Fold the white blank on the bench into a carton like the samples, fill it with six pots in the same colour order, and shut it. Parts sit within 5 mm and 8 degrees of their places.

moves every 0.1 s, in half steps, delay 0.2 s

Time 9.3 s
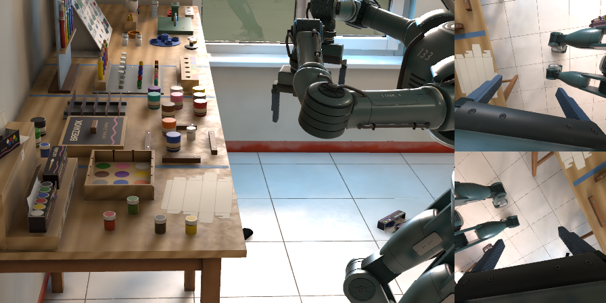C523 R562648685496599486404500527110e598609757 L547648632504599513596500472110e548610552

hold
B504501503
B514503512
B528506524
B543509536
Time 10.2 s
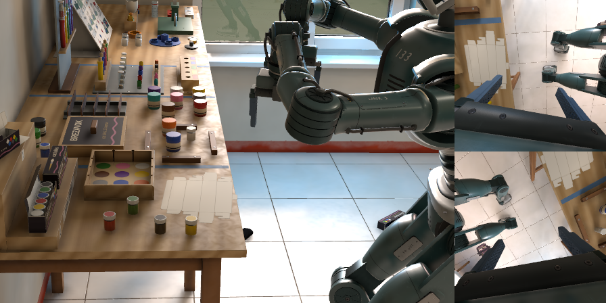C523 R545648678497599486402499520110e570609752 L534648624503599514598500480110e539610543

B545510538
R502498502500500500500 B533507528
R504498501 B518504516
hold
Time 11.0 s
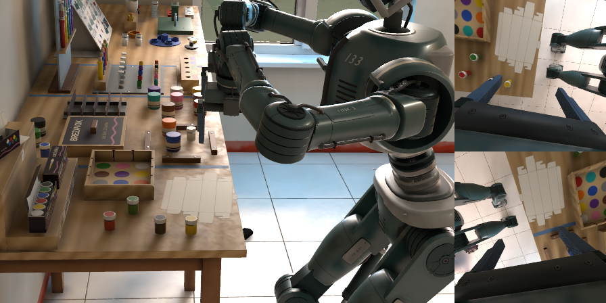C523 R507648656500599486400500502110e524609735 L506648601501599514600500498110e527610524

hold
hold
R499520482502500500495 L484520503502500500484
R496542466506500499490 L469540507504500499468
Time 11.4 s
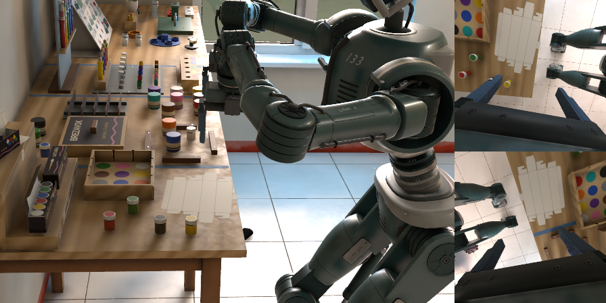C523 R507648656500599486400500502110e524609735 L506648601501599514600500498110e527610525

R494554456506500499500 L459554509506500499500
R494550456506500501495 L459550509506500501463
R498550456506500501500 L461550511504500501500
R497550458506500501495 L461548509504500501464
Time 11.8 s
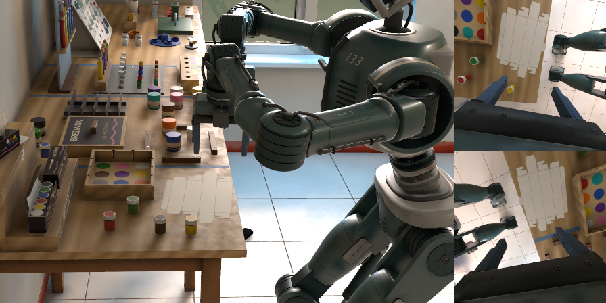C523 R506656649500599489400500502096e519612730 L500656602501599517600499498086e527614525

R495550458506500499500 L461550509506500501500
R495550458506500499495 L461550509506500501467
R496550456506500501500 L461550509504498499500
R497550458506500501495 L461548509504498499468
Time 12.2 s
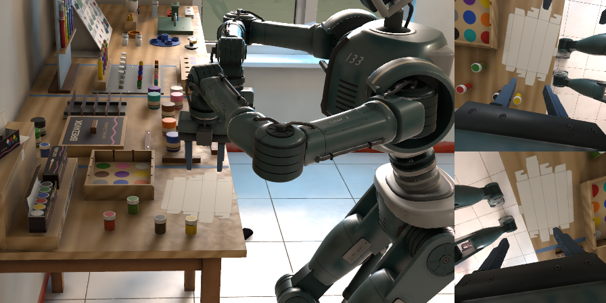C523 R506667641500600495400500502086e512616719 L492667604501598520600500498050e526620527

R497550458506500499500 L461548509506500501500
R497546460504500499500 L465546508506500501500
R498530474 L477530506
hold
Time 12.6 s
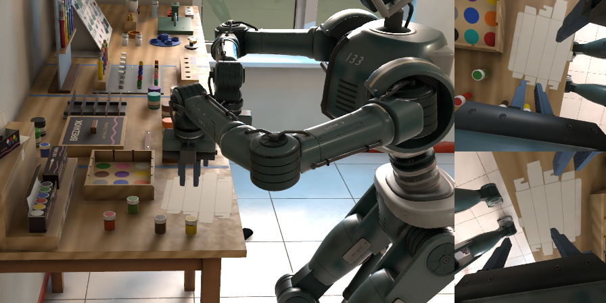C523 R505677632500600499400500502081e508621708 L483677605501597524600500498014e524626531

hold
L500500500
R500504500e500494498 L498504500e498494500
R500524500 L489520508498500500500
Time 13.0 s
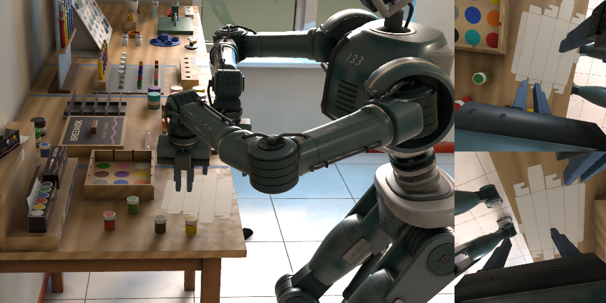C523 R505680630500600500400500502081e507623705 L482680606500597524600500498013e524628532

R498544500 L480536516496502501500
R496558501500500502500 L475548523496502501500
R496556499500502502500 L475548521496500501500
R498542500 L484536513
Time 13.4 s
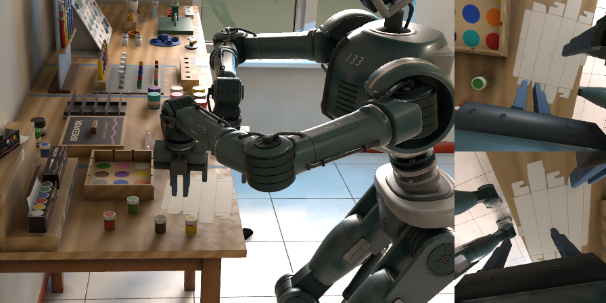C523 R505686630500600500400500502081e507624705 L479685608500597523600500498013e523629535

R498530500 L493524505498500500500
R500522500 L500520500
R500520500 L502518500
R500516500 L500512500
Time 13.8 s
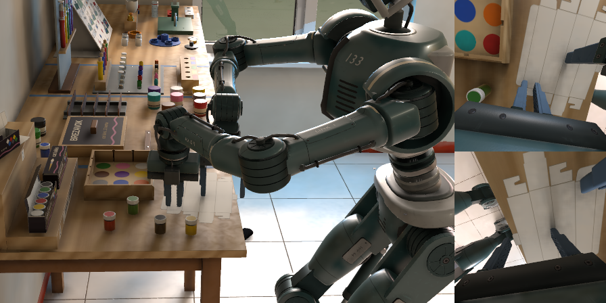C523 R504695630499600500400499503081e508629704 L476692610501598521600500498013e521632540

hold
hold
L498506500
L498510500
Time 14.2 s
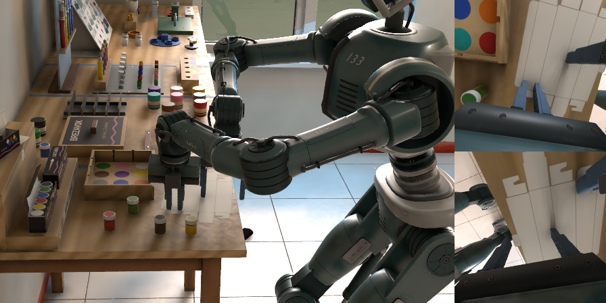C523 R504695630497600500400497503080e508630704 L476694610500598520600500498014e521633541

L498512500
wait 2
R500508500500500488500
R498504500499498484500 L498510498500498500500
R489504504500488486500 L495510493502488500500
R479508508499478492500 L492510487502480500500
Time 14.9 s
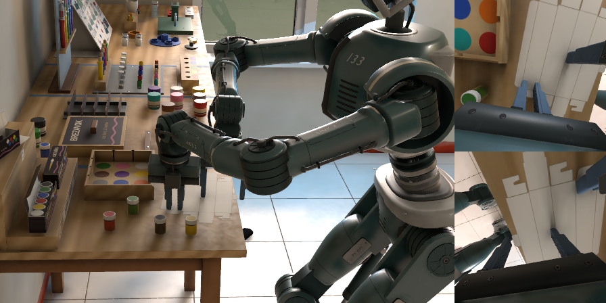C523 R504695630497600500400497503080e508630704 L476694610500598520600500498014e521633541

R481512505500482502500 L492510487500482500500
R490514502499492508500
hold
hold
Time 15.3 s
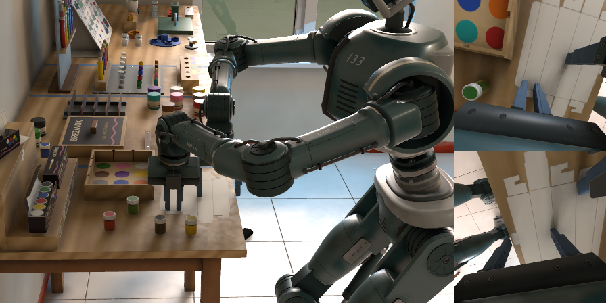C523 R502694630503600500400503494080e508629704 L476694609498598521600500506014e522634539

hold
R498512500
R498514500500500500496
R496514501
R494514501500500500493
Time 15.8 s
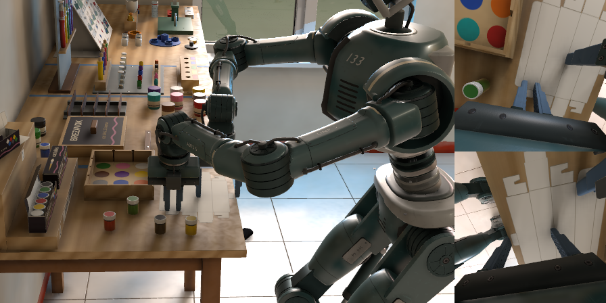C523 R501695630499600500400499492081e508629704 L475694609498598521600500508014e522634539

R494514501
R494514501500500500496
R492514501
R494514501500500500496
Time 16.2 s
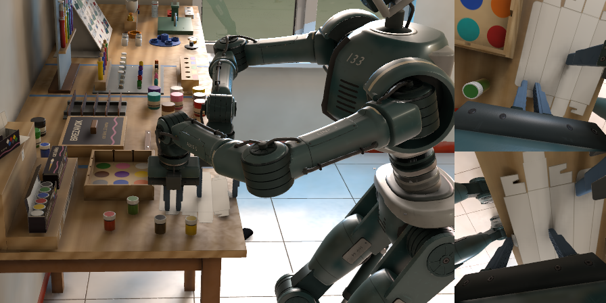C523 R501695630499600500400499492071e508629704 L475694609498598521600500508014e522634539

R492514501
R492514501
hold
hold
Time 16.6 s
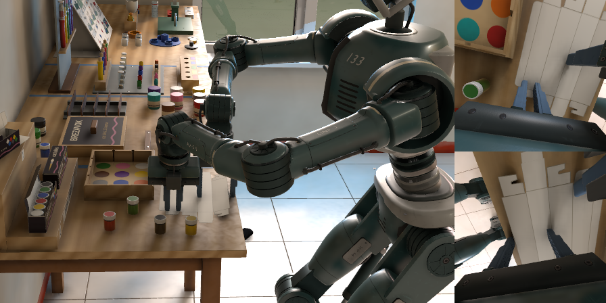C523 R500695630499600500400499492067e508629704 L475694609498598521600500508014e522634539

hold
R503498508494504513492
R513484516490506526487e509482539
R513482526487504529500
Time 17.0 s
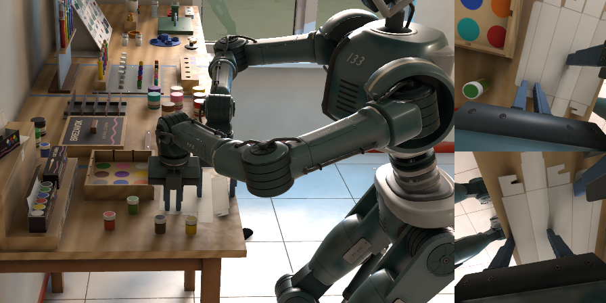C523 R500695630499600500400499492066e508629704 L475694609498598521600500508014e522634539

R507488529486500523495
R502498532485498519500
R501500530486496515500
R493500519492498510500
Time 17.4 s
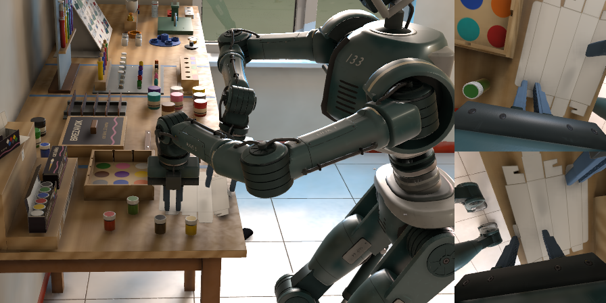C523 R502692636480598491402480496048e511627713 L475694609498598521600500508014e522634539

R487502506
R486502500
R492500499
R494496499
